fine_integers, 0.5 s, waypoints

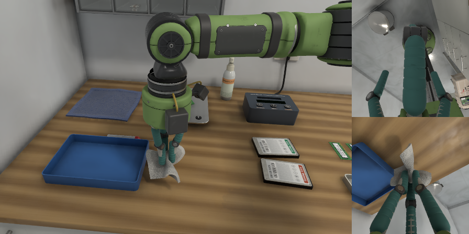R 383 -468 75, 0 1 -100, -99 12 0, 9. L 471 -74 291, 0 0 -100, 0 -100 0, 102. Camera 346 -107 401, 5 -84 -54, -100 -8 3
38310,-46844,7472,-20771,23507,80,876,47120,-7409,29140,-31414,-15,-5,10200

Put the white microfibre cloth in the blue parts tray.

48822,-49708,7174,-20824,23516,-14,694,47149,-7297,29097,-31418,-17,5,10200
